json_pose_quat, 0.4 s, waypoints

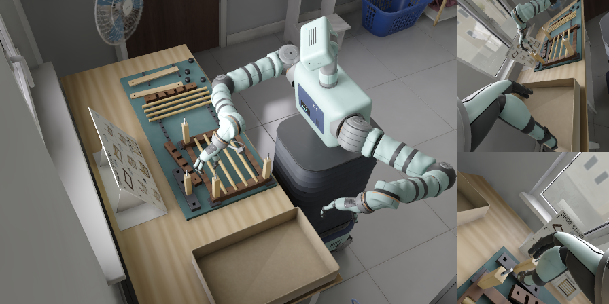R 583 64 207, 3 1 -100, 100 2 3, 38, tips 13 14 105, 18 64 105, 3 65 105. L 298 464 281, 0 0 -100, -76 64 0, 81, tips 13 10 103, 18 -89 104, 3 -90 105. Base. Camera 952 994 1489, -28 -58 -76, -91 42 1
{"right": {"position": [0.583, 0.064, 0.207], "rotation": [0.008, 0.700, 0.714, 0.012], "gripper": 0.038, "thumb": [0.013, 0.014, 0.105], "index": [0.018, 0.064, 0.105], "middle": [0.003, 0.065, 0.105]}, "left": {"position": [0.298, 0.464, 0.281], "rotation": [0.001, -0.422, 0.907, -0.002], "gripper": 0.081, "thumb": [0.013, 0.010, 0.103], "index": [0.018, -0.089, 0.104], "middle": [0.003, -0.090, 0.105]}, "base": [0.000, 0.000, 0.000]}

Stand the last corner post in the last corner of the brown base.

{"right": {"position": [0.645, 0.023, 0.181], "rotation": [0.000, 0.700, 0.714, 0.002], "thumb": [0.013, 0.013, 0.105], "middle": [0.003, 0.065, 0.106]}, "left": {"position": [0.299, 0.463, 0.281], "rotation": [0.002, -0.425, 0.905, -0.001]}, "base": [0.000, 0.001, -0.001]}
